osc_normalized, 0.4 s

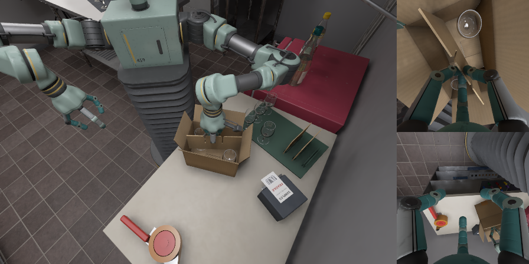R 390 -185 260, 2 21 -98, -35 92 19, 75, tips 0 -45 146, 40 23 146, -39 23 146. L 438 237 166, 2 2 -100, 99 -10 2, 0, tips 0 9 146, 5 -4 146, -6 -5 146. Base. Camera 800 198 754, -55 -2 -83, 5 100 -6

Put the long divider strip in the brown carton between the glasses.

[0.000, 0.000, 0.000, 0.000, 0.000, 0.000, -0.06, 0.000, 0.000, 0.000, 0.000, 0.000, 0.000, 0.000, 0.000, 0.000, 0.001, 0.000, -0.239, -0.004, -0.010, -0.197, 0.87, 0.000, 0.000, 0.000, 0.000, 0.000, 0.000, 0.000, 0.000, 0.000, 0.000, 0.000, 0.000]
